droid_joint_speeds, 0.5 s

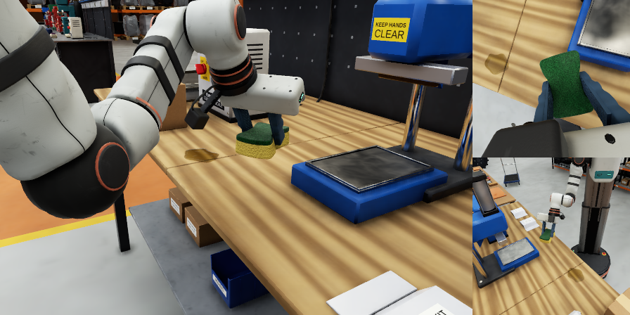R joints 15 11 105 5 -89 13, 512 -292 985, 51 -11 -85, -21 -98 0, 46. Torso joints 874. Camera -71 -432 1175, 89 26 -37, 28 -96 1

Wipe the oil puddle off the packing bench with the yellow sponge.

[0.78, -0.26, -0.91, 0.06, 0.14, -0.62, 0.53, 0.000]
